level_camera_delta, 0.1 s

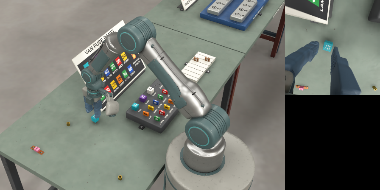R -209 1283 1287, 0 100 0, 78 0 -63, 38. Base. Camera 1346, 0 67 74, 100 0 0

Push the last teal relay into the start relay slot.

R500516502500500500500 B500500500
